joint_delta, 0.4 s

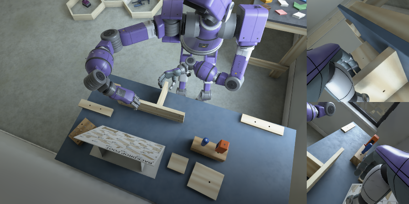R joints 119 69 -74 78 123 -94 -68, 484 -352 327, 2 1 -100, 12 99 1, 44, tips 15 17 125, 22 76 125, 4 76 125, -12 77 122. L joints 58 5 -115 109 -60 -69 -8, 260 -206 93, 98 -21 -1, 21 97 12, 44, tips 15 -17 124, 21 -76 125, 4 -76 126, -13 -76 122. Torso joints 419. Base. Camera 854 -122 1194, -40 -12 -91, -13 99 -8

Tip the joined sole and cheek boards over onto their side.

R498500499499500501499499t500500500i500500500m500500500r500500500 L411520498517429501457499t500500500i500500500m500500500r500500500 B500500500
